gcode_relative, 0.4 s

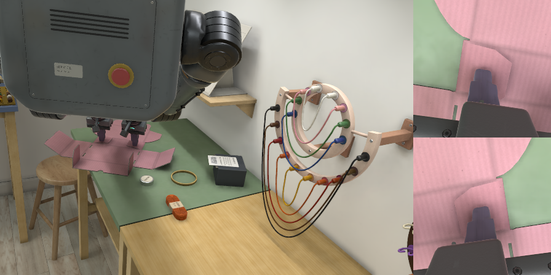R 639 -32 24, 34 -5 -94, -15 -99 0, 0. L 659 112 24, 34 -5 -94, -14 -99 0, 0. Base. Camera -748 -139 722, 90 -13 -42, -8 -99 13

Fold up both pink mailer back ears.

T1 G91 G1 X-0.3 Y-4.4 Z28.9 A0.0 B0.0 C0.0 S0.4
T2 G91 G1 X1.1 Y4.5 Z28.8
